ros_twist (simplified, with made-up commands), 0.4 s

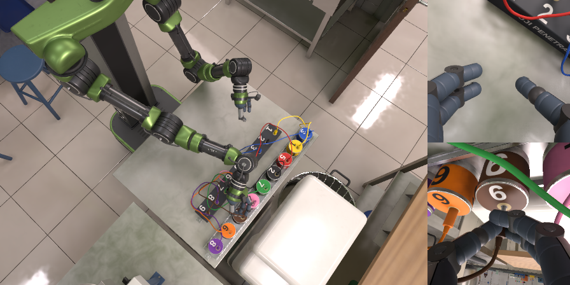R 854 -176 104, 53 -30 -80, 23 95 -20, 0, tips 0 -5 143, 12 -1 143, -12 13 147. L 586 185 94, 35 -2 -93, 41 -89 18, 36, tips 0 27 145, 12 -26 147, -12 -26 147. Base. Camera 855 -362 1369, -21 26 -94, 76 65 1

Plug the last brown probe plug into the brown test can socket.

right_twist: {linear: {x: 0.007, y: -0.001, z: 0.019}, angular: {x: 0.03, y: 0.07, z: 0.12}}
right_gripper: {position: 0.003}
right_thumb: {thumb_x: 0.000, thumb_y: -0.069, thumb_z: 0.033}
right_index: {index_x: 0.000, index_y: 0.060, index_z: 0.022}
right_middle: {middle_x: 0.000, middle_y: 0.058, middle_z: 0.023}
left_twist: {linear: {x: 0.000, y: 0.000, z: 0.000}, angular: {x: 0.00, y: 0.00, z: 0.00}}
left_gripper: {position: 0.036}
left_thumb: {thumb_x: 0.000, thumb_y: 0.000, thumb_z: 0.000}
left_index: {index_x: 0.000, index_y: 0.000, index_z: 0.000}
left_middle: {middle_x: 0.000, middle_y: 0.000, middle_z: 0.000}
cmd_vel: {linear: {x: 0.000, y: 0.000}, angular: {z: 0.000}}
